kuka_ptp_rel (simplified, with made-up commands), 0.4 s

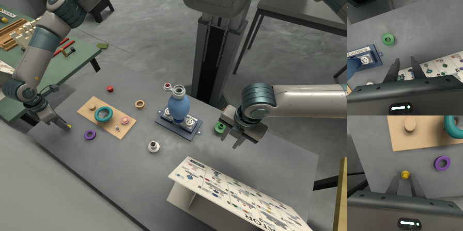R joints 65 31 -82 43 -101 71 28, 740 -388 23, 0 0 -100, 25 97 0, 34. L joints 66 59 -91 124 -112 79 60, 458 300 121, 0 0 -100, 12 99 0, 39. Torso joints 762. Base. Camera 767 260 713, -43 -29 -86, -53 85 -2

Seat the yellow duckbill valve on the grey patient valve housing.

R: PTP_REL {A1 0.00, A2 -0.09, A3 0.01, A4 -0.23, A5 0.08, A6 0.08, A7 -0.12}
R: GRIP(0.0)
